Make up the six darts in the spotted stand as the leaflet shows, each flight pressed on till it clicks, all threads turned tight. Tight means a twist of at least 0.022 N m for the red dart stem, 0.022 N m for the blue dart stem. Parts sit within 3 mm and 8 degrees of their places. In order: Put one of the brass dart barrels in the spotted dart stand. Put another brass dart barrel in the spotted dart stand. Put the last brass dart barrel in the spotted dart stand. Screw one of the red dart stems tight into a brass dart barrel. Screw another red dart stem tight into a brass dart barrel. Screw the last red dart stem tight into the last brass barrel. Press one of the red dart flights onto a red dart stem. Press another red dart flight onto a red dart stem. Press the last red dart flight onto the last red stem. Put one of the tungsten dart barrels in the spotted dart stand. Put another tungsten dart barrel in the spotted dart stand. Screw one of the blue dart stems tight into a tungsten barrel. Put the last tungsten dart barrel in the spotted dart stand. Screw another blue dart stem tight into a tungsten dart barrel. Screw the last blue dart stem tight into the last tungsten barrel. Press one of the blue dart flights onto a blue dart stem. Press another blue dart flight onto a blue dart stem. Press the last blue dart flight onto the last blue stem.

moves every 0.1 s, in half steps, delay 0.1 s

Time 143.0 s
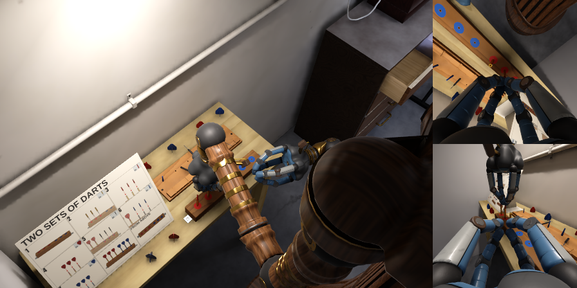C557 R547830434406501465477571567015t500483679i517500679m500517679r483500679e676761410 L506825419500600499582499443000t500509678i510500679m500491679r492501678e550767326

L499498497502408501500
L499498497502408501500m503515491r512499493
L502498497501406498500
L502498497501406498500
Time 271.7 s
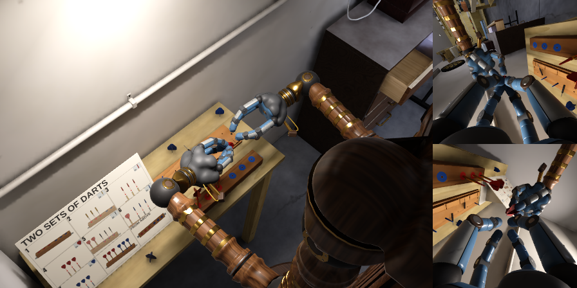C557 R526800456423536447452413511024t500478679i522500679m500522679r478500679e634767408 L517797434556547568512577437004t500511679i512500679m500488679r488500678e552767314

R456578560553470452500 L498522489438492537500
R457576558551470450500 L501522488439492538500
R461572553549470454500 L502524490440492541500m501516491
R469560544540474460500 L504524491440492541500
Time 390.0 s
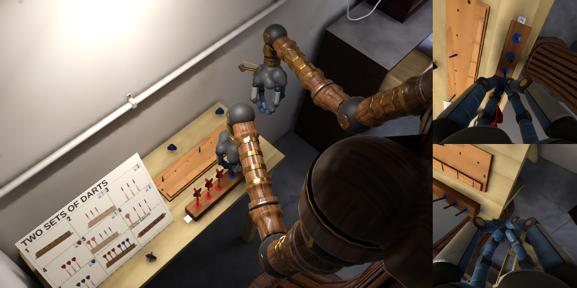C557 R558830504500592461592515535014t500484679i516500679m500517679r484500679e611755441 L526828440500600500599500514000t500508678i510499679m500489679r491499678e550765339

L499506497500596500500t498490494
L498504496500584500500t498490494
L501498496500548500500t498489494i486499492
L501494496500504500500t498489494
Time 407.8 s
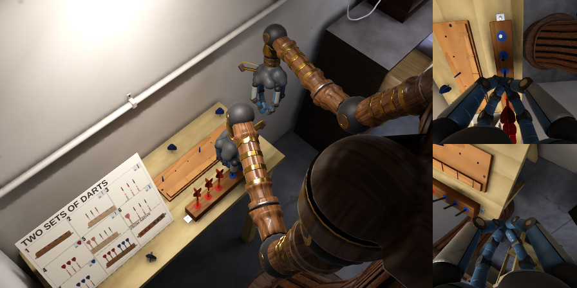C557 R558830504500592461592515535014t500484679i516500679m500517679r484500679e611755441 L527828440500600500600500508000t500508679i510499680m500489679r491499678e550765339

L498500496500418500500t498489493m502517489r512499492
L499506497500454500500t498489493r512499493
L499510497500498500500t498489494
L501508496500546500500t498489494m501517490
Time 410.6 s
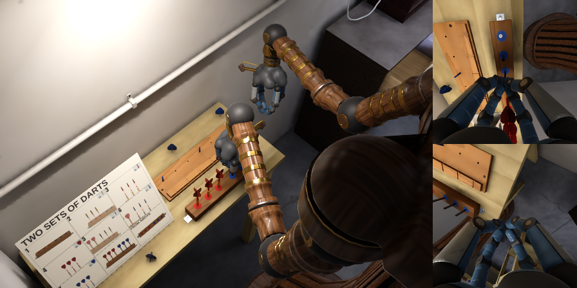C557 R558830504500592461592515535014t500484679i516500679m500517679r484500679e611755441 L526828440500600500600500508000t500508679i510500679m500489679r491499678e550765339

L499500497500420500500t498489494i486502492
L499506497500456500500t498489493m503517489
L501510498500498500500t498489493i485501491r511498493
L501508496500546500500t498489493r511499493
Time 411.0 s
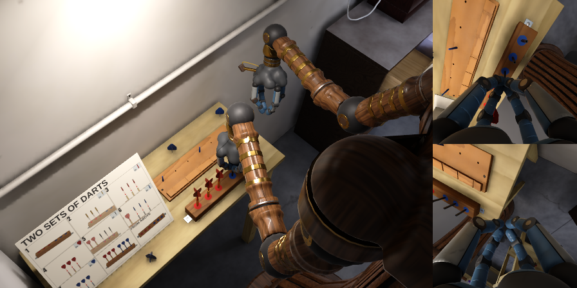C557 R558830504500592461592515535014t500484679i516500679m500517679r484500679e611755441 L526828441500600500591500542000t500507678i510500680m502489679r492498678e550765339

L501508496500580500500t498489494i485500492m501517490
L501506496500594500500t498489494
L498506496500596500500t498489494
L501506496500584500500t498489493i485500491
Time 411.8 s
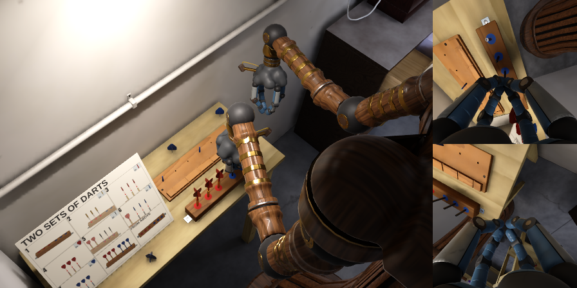C557 R558830504500592461592515535014t500484679i516500679m500517679r484500679e611755441 L526828440500600500596500474000t500508678i510500680m500489679r491499678e549765338

L501498496500410500500t498491495i488500493m502515491r510499495
L499498497500406500500t498490494i487499492m502517490r511499493
L499500497501418498500t498489493i485499491m501518489r512499492
L499508497501454498500t498489494r512500493
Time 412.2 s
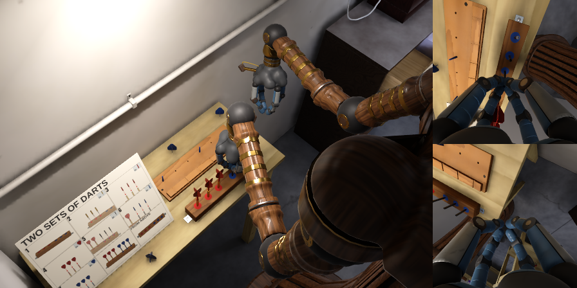C557 R558830504500592461592515535014t500484679i516500679m500517679r484500679e611755441 L526828440500600500590500543000t500508678i510500679m501489679r491499678e550765339

L499510497500498500500t498489494m501517489
L499506497500548500500t498490494
L501508496500582500500t498489494
L501508496500594500500t498489494i486499492
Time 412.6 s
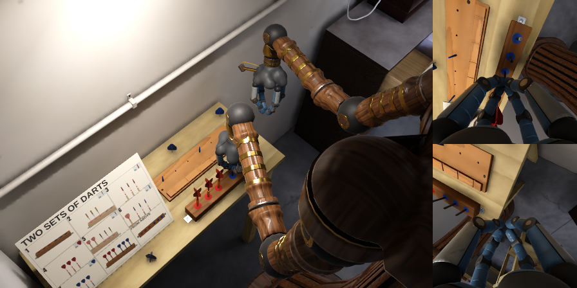C557 R558830504500592461592515535014t500484679i516500679m500517679r484500679e611755441 L526828440500600500599500514000t500508679i510499679m500489679r491500678e550765339

L501506496500594500500t498490494
L498504496500582500500t498490494m502517490r512498493
L501498496500548500500t498489494i486501492m503517490
L501494496500506500500t498490494i486502492
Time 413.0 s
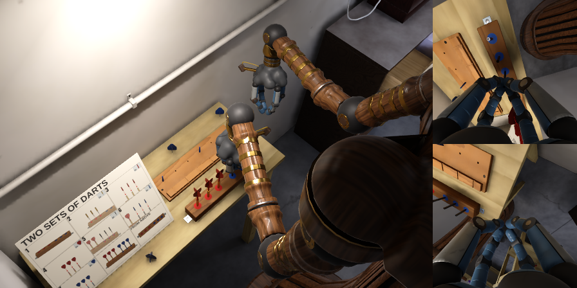C557 R558830504500592461592515535014t500484679i516500679m500517679r484500679e611755441 L526828440500600500592500460000t500507679i509498679m499489679r491500678e549765338

L499494497500458500500t498490494
L499496497500422500500t498491494i488502493m504516491r511497494
L501498496500408500500t498490494i486502492m504517490r512497493
L502498497500406500500t498490494
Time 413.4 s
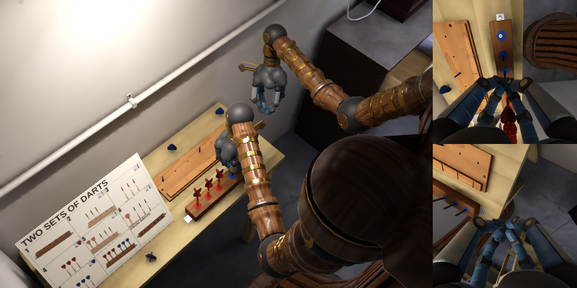C557 R558830504500592461592515535014t500484679i516500679m500517679r484500679e611755441 L526828440500600500600500508000t500508679i509499679m499489679r491500678e549765339

L499500497500418500500t498489494
L499506497500454500500t498489494
L501510498502500501500t498489494
L501508496502548501500t498490494
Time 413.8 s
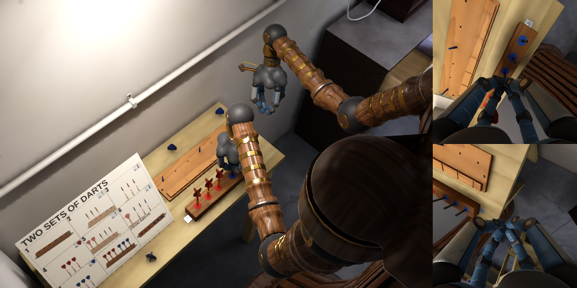C557 R558830504500592461592515535014t500484679i516500679m500517679r484500679e611755441 L526828441500600500591500542000t500507679i509499679m499489679r491500678e550765339

L501508496500580500500t498490494
L501508496500592500500t498490494
L498508496500596500500t498490494
L499508494500584500500t498490494i486503492m504518489e503500507
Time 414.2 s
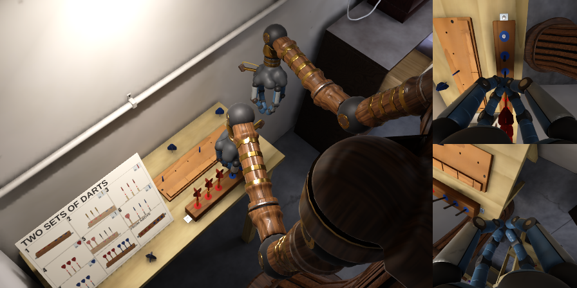C557 R558830504500592461592515535014t500484679i516500679m500517679r484500679e611755441 L526828441500600501598500479000t500507679i509498679m499489679r491500678e549765338

L501508496498548499500t498490494r512496493
Lt498490494
L499508494500504500500t498490494
Lt497490494m505518489
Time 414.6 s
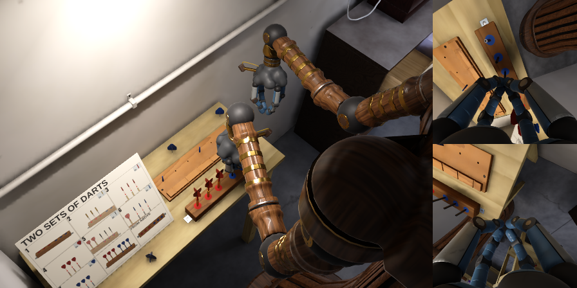C557 R558830504500592461592515535014t500484679i516500679m500517679r484500679e611755441 L526828441500600500591500459000t500507679i509498679m498489679r491500678e550765339

Lt497490494r512495493
L501506496t498493496i491502495m504512493r508497495
L501500496t500498499i498501499m501503499r502499499
L501496496t500501500i501500500m500499500r499500500
Lt500501500i501500500m500499500r499500500
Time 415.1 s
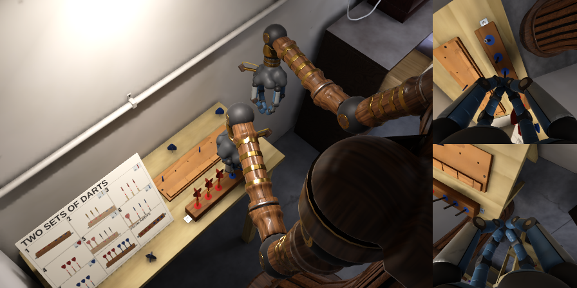C557 R558830504500592461592515535014t500484679i516500679m500517679r484500679e611755441 L526828441500600500591500459001t500508679i510498680m498488679r490501678e550765339

L498498496500488500500t500502499i502500499m500498499r498500499
L501500496500452500500t500502499i502500499m500498499r498500499
L501502496500422500500t500507500i506501500m501494500r494500500
L499504497500410500500i505501500m501496500
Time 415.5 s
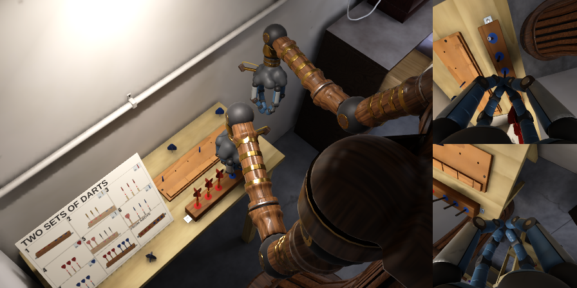C557 R558830504500592461592515535014t500484679i516500679m500517679r484500679e611755441 L526828440500600500598500482006t500511678i512498679m498486679r487501678e550765339

L501502498500408500500t500504500i503501500m501499500r498500501
L499502497500418500500t500501500i501501500m501501500
L499502497502454501500r500499500
hold
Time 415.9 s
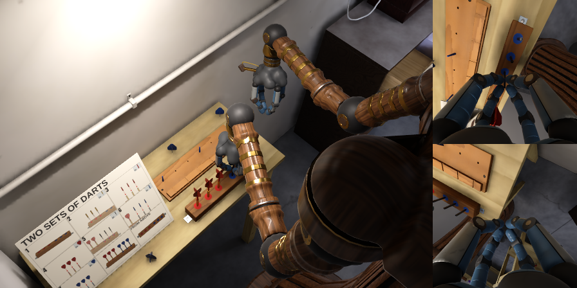C557 R558830504500592461592515535014t500484679i516500679m500517679r484500679e611755441 L526829440500600500590500544013t500516679i516499679m500484679r484500679e550765339

L501498496500500500500
hold
hold
Lt500496500i496500500m500504500r503500500
Lt500495500i495500500m500505500r504500500
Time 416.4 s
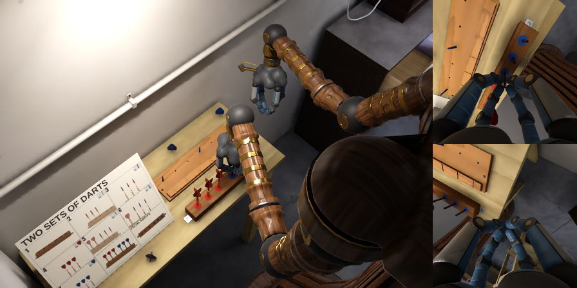C557 R558830504500592461592515535014t500484679i516500679m500517679r484500679e611755441 L526829440500600500590500545011t500515679i516499679m500484679r484500678e551765339

Lt500495500i495501500m500505500r504500500
Lt500495500i495501500m500505500r505500500
Lt500494500i494500500m500506500r505500500
Lt500496499i494500499m500506499r506500499
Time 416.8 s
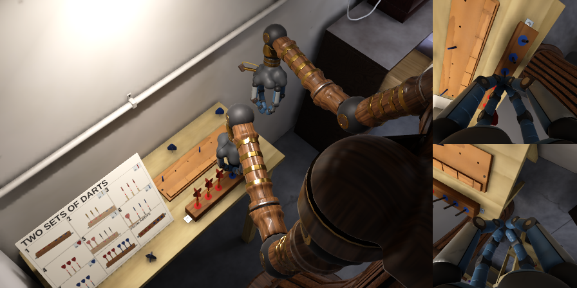C557 R558830504500592461592515535014t500484679i516500679m500517679r484500679e611755441 L526829440500600500590500544003t500510680i511500680m500488681r487500680e551765339

Li496500498m500504497r504500498
Lt500494496i491500494m501510494r507500495
Lt500490495i487500492m501514492r511500493
Lt500491495
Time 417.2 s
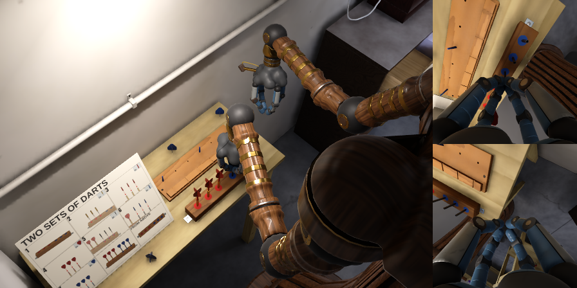C557 R558830504500592461592515535014t500484679i516500679m500517679r484500679e611755441 L526829440500600500590500544000t500509680i509500679m500489680r489500679e551765339

hold
hold
L499506497
L499514497500506500500
L499514497500540500500
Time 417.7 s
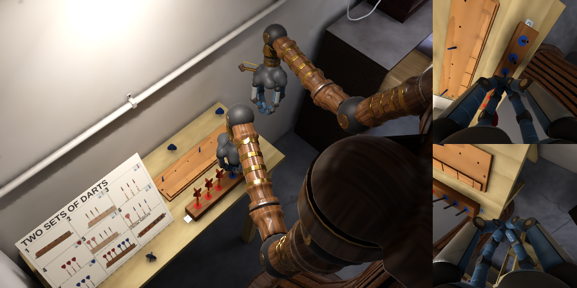C557 R558830504500592461592515535014t500484679i516500679m500517679r484500679e611755441 L526830440500600500590500543000t500509679i509500679m500489680r489500679e550765339

L501512496500574500500t500491495i486501492m501515491r512500494
L501512496500590500500t500490494i485501491m502517490r514500493
L499512494500594500500t500489493i484502490m503518489r515499491
L499512494500588500500r515497491
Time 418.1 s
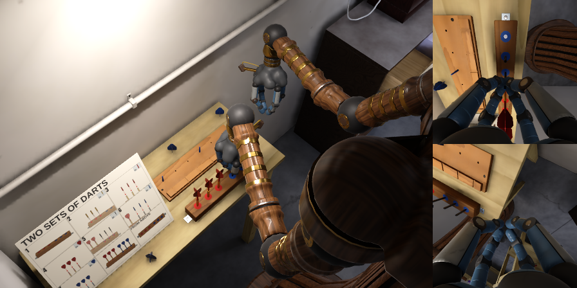C557 R558830504500592461592515535014t500484679i516500679m500517679r484500679e611755441 L526830441500600501598500482000t500509679i508499679m498490680r489502679e550765339

L499512494498554499500t500489494i485503491
L500512493498520499500m505517490
hold
Li486505492m507517490r515495492
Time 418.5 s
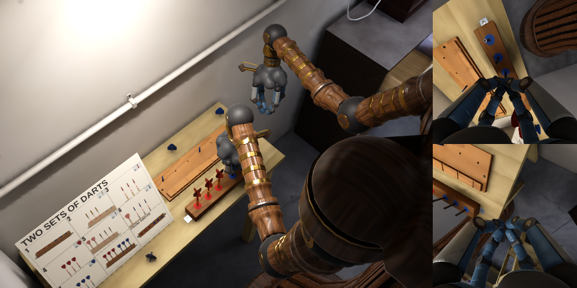C557 R558830504500592461592515535014t500484679i516500679m500517679r484500679e611755441 L526830441500600500591500458000t500509679i508498679m497490679r489502679e550765339

Lt500492496i489504494m504513493r511496494
L501506496t500497499i496501498m502505498r504499498
L501500496t500501500i501500500m500499500r499500500
L501500496
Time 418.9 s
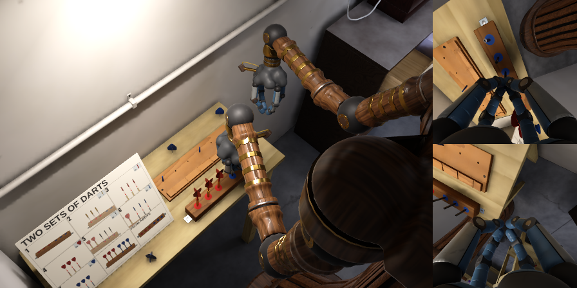C557 R558830504500592461592515535014t500484679i516500679m500517679r484500679e611755441 L526829441500600500591500459001t500510680i509498679m496489680r488502679e550765339

Lt500502499i502500499m501499499r499500499
Lt500502499i502500499m501498499r498500499
Lt500506500i506501500m501494500r494499500
L501498496t500506500i507502500m502494500
